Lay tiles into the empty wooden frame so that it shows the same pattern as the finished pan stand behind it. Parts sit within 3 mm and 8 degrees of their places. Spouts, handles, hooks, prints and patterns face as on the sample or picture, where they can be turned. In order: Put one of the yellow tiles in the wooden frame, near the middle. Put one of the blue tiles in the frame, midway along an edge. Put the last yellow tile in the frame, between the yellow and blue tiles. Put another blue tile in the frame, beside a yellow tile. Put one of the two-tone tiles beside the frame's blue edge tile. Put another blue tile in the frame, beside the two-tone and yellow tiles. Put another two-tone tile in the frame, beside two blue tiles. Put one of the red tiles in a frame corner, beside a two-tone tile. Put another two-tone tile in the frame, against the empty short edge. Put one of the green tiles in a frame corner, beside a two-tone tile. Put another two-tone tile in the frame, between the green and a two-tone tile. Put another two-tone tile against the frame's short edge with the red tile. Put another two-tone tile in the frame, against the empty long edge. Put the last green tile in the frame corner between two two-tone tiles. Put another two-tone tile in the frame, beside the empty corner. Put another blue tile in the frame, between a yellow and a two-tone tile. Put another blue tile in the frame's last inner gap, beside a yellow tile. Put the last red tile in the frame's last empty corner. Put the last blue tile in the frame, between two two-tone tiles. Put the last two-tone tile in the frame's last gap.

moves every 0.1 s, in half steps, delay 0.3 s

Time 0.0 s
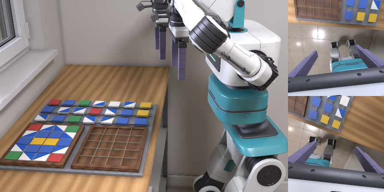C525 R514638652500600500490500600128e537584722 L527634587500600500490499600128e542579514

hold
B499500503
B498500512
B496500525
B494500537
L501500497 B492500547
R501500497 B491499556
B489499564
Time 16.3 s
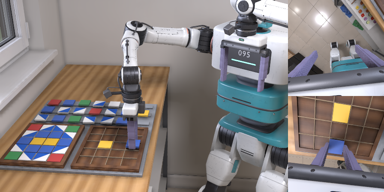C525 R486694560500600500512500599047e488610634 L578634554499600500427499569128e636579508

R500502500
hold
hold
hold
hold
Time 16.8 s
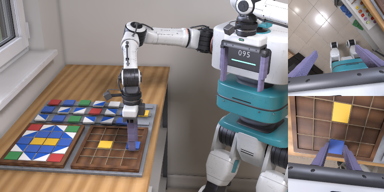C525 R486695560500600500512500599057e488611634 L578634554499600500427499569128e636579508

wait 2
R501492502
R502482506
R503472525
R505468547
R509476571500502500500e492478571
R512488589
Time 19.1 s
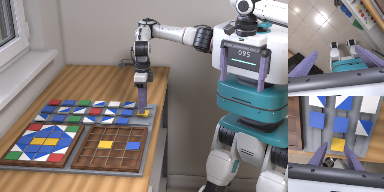C525 R494692628500600499515501599057e502624703 L578634554499600500427499569128e636579508

hold
R498508501
R498516501
R500520500
R500518500
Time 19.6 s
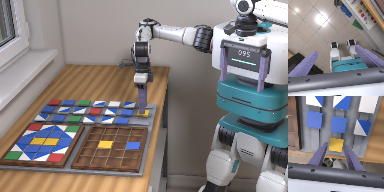C525 R495693628500600500515500599057e502624703 L578634554499600500427499569128e636579508

R500514500
hold
R500502500
R500500500500500500485
hold
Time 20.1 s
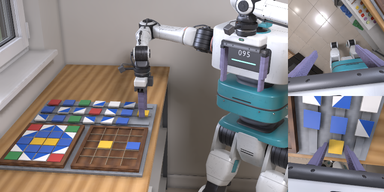C525 R494697629500600500515500599057e502624703 L578634554499600500427500569128e636579508

hold
hold
hold
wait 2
R499492498
R498482494
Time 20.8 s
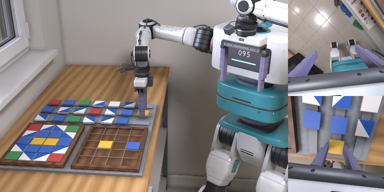C525 R494697629500600500515500599047e502624703 L578634554499600500427500569128e636579508

R492468479
R487460458
R480468433502498499500e456454433
R472484412500498500500e452444409
R467494404
R468498401
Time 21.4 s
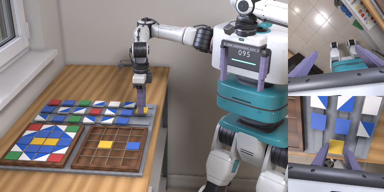C525 R492690622500600500515500599047e496619694 L578634554499600500427500569128e636579508

R470500400498498501500
R469500398
R467500399
R467502399e494490402
R468504403498498501500e500494402
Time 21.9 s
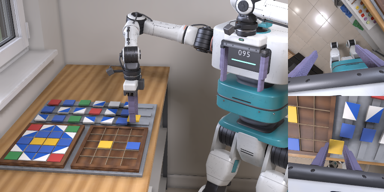C525 R484689596501600501514499599047e486609666 L578634554499600500427500569128e636579508

R470506407e505502404
R473512420
R479518437
R486516462
R491512482499498503500
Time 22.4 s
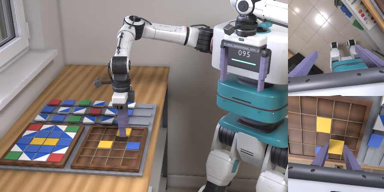C525 R475689569501600501513499599047e487609640 L578634554499600500427500569128e636579508

hold
hold
hold
R500500500
hold
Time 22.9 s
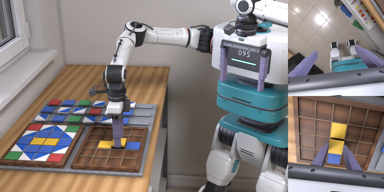C525 R473692562500600500512500599047e487611634 L578634554499600500427500569128e636579508

R500506500
R500510500
R500512500
R500512500
R500508500
R500504500500502500510
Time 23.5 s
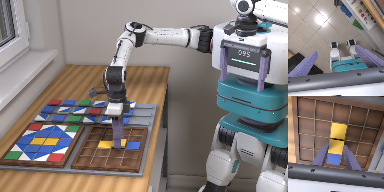C525 R473694562500600500512500599047e487612634 L578634554499600500427499569128e636579508

hold
hold
hold
hold
hold
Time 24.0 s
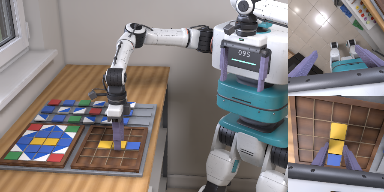C525 R473695562500600500513500599048e487612634 L578634554499600500427499569128e636579508

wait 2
R501492502
R501482508
R500472528500502500500
R500468551
R500476577500504500500e492480576
R501488596e493488592
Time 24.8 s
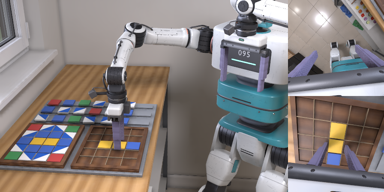C525 R473693563500600500513500599057e487610637 L578634553499600500427499569128e636579508

R500498604501504497500e498500603
R501502606501504497500e504506603
R500502604
R501504600502502499500
R500512587502504499500
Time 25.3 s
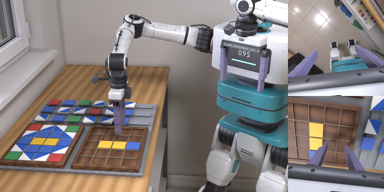C525 R473689587500600500517500599057e486608663 L578634554499600500427499569128e636579508

R501516568502504499500
R501514542
R499510522
hold
hold
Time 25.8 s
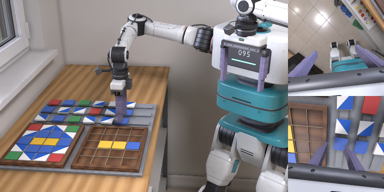C525 R473691610500600500519500598057e490614683 L578634554499600500427499569128e636579508

R500502500
hold
R500500500
hold
R500502500
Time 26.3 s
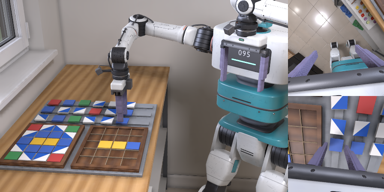C525 R473692611500600500519500598057e491615683 L578634554499600500427499569128e636579508

R500510500
R500516500
R500518500
R497514499
R498508501
R500504500
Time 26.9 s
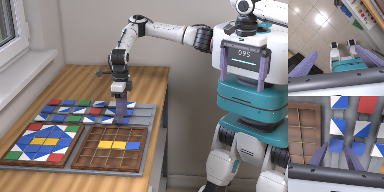C525 R473695611500600500519500598057e490615683 L578634554499600500427500569128e636579508

hold
hold
R500500500500500500485
hold
hold
hold
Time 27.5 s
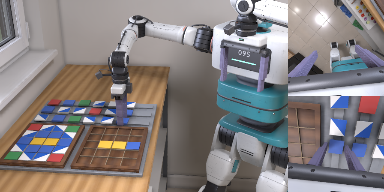C525 R473696611500600500519500598057e490615683 L578634554499600500427500569128e636579508

hold
R501492497
R500480494500498500500
R499468475
R499462451500498500500
R499472422500498500500e482470428
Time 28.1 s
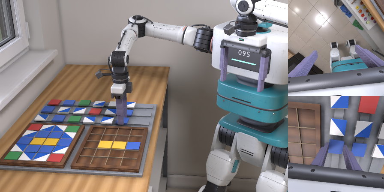C525 R473694611500600500519500598047e490615683 L578634554499600500427500569128e636579508

R496486403500496500500e481470403
R497496393e486476392
R498498390498498501500
R496500391499498503500
R496500391498496501500
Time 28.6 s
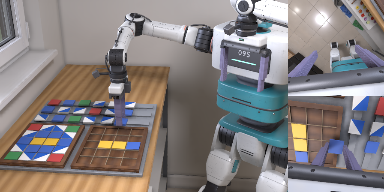C525 R472689589501600501516499599047e486608661 L578634554499600500427500569128e636579508

R496502391
R498504396498498501500
R497510411499498503500
R496514431
R497514456498498501500
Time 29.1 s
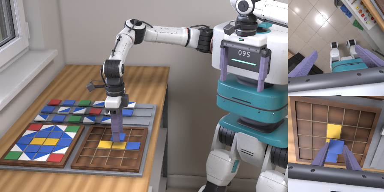C525 R472689560501600501514499599047e488610631 L578634554499600500427500569128e636579508

R497510480498498501500
R497504492
hold
hold
hold
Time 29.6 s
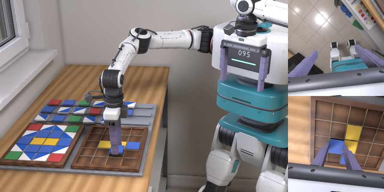C525 R471692549500600500512500599047e492614620 L578634554499600500427500569128e636579508

hold
R501504502e501494497
R501510502
R498510501
R498510501
R500508500
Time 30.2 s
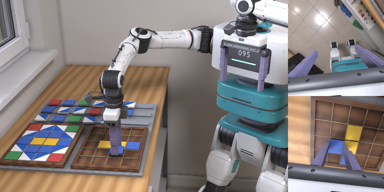C525 R471693549500600500512500599047e492613620 L578634554499600500427499569128e636579508

R500504500500500500510
R500502500
hold
hold
hold
